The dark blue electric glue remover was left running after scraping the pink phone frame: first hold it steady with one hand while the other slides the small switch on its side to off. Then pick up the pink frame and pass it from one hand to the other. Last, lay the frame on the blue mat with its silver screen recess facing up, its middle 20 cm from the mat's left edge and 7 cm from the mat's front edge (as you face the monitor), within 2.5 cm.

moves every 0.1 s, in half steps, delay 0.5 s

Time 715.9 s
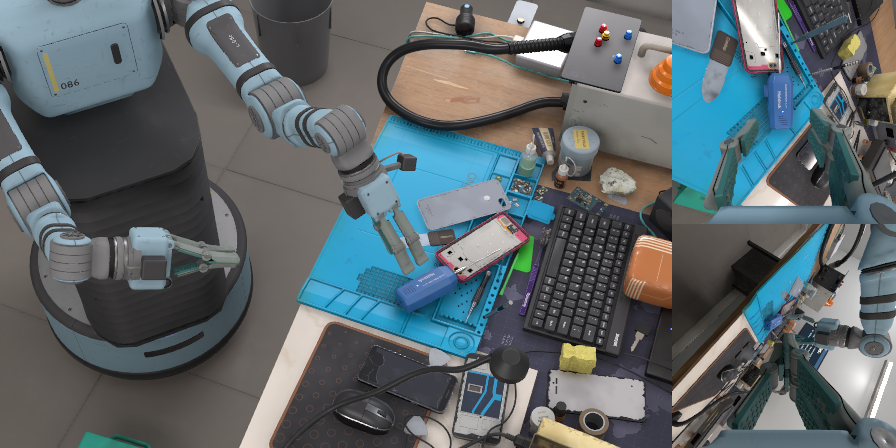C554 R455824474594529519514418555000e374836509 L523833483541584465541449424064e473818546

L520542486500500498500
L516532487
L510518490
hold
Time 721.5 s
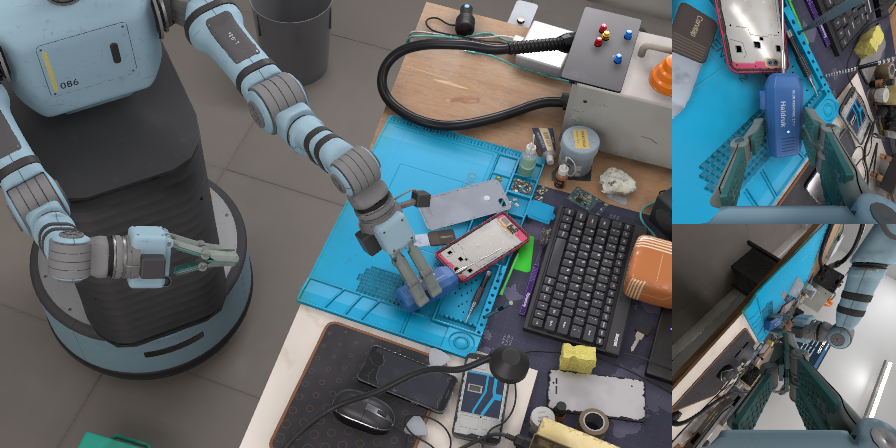C554 R455824474594529519514418556000e374836509 L529849478543584467540449424047e473816546

L502504498
L502504498500500500460
L502504498500500500460
L502506498500500500490
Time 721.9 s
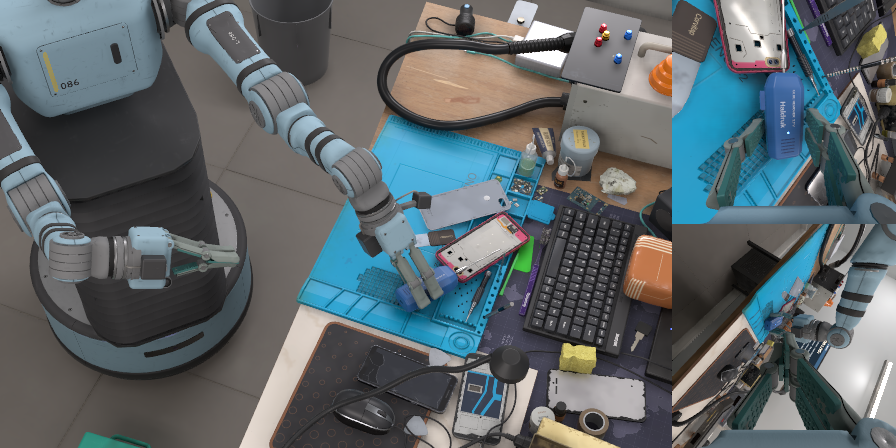C554 R455824474594529519514418555000e374836509 L530850478543584467541449424055e473815546

L502508498500500500490
L502508500500500500490
L502508500500500500490
hold
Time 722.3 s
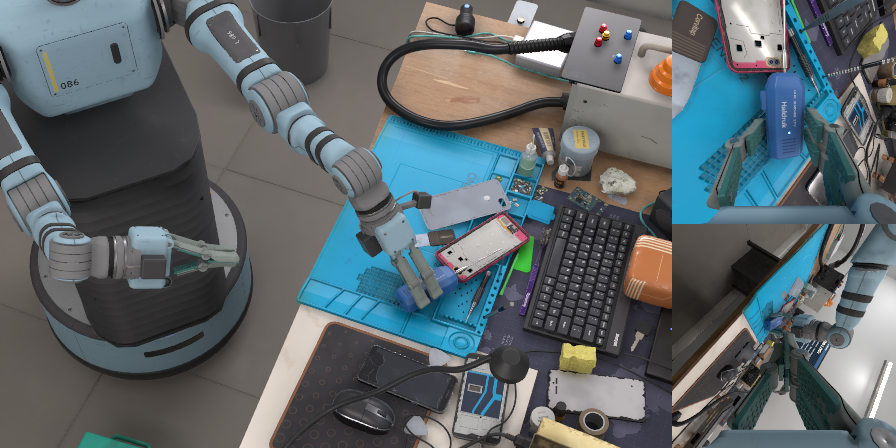C554 R455824474594529519514418556000e374836509 L529849478543584467541449424048e473814546

hold
hold
hold
hold
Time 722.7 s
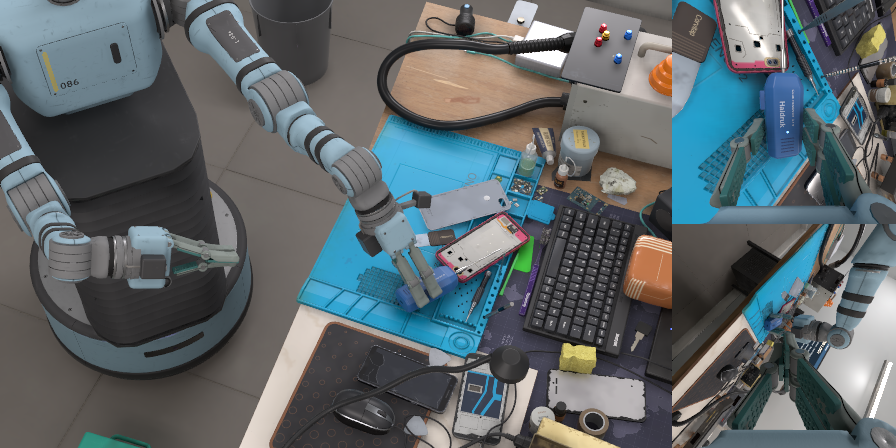C554 R455824474594529519514418555000e374836509 L529849478543584467541449424047e473815546

hold
hold
hold
hold
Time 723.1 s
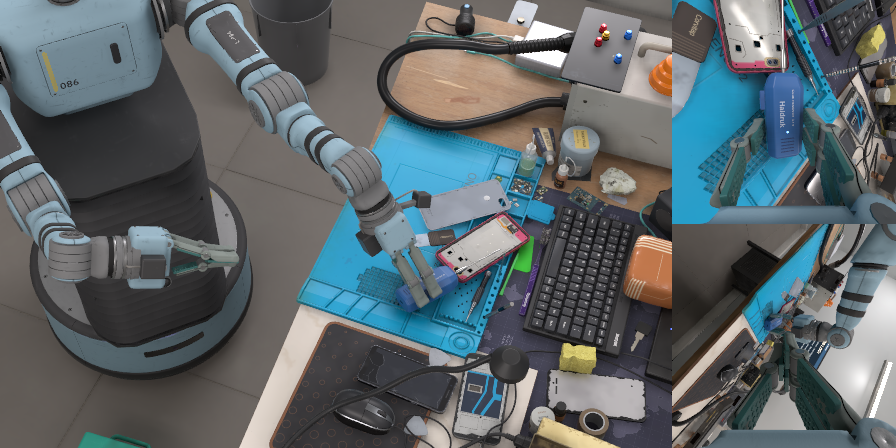C554 R455824474594529519514418555000e374836509 L529849478543584467541449424047e473815546

hold
hold
hold
hold
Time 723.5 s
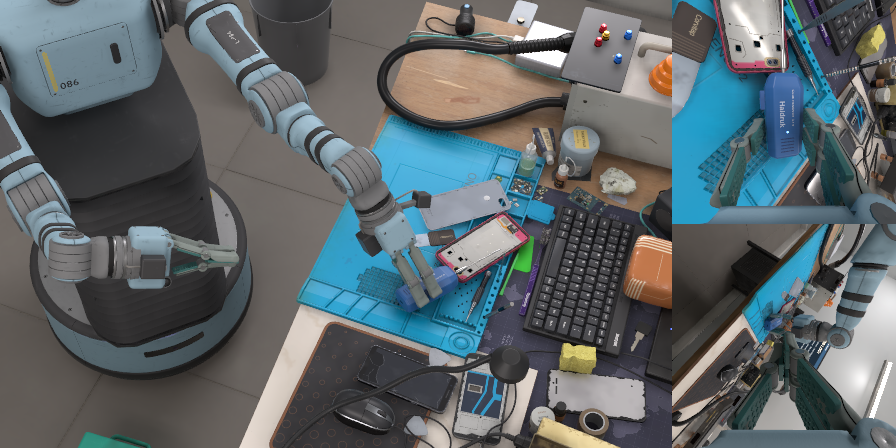C554 R455824474594529519514418555000e374836509 L529849478543584467541449424047e473815546

hold
hold
hold
hold
